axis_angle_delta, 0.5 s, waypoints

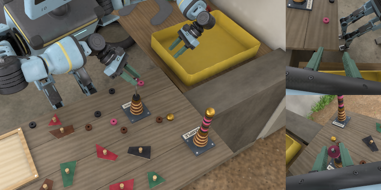R 528 66 225, 67 39 -63, 51 -86 1, 28. L 443 389 116, -27 -65 -71, -93 37 1, 48. Base. Camera 1081 -412 1033, -46 43 -78, 67 74 1

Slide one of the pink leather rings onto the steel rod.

right position: 0.4 0.2 -4.6; rotation: -0.51 0.86 -0.02 5.8; gripper: 1.9
left position: 0.0 0.0 0.0; rotation: 0.00 0.03 -1.00 0.5
base: 0.0 0.1 0.0
